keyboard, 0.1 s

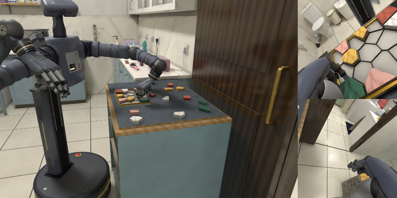R -332 236 680, 0 100 0, 96 0 -27, 96, tips 15 -12 123, 21 106 124, 4 106 125, -13 107 122, -28 104 102. L -26 450 1177, 5 100 2, 96 -5 27, 30, tips 15 -15 124, 15 -74 125, 6 -45 63, -10 -42 56, -22 -42 51. Base. Camera 1334, 0 36 93, 100 -1 0

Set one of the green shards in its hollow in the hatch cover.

L> x15 thumb 0 3 0 index 0 -3 1
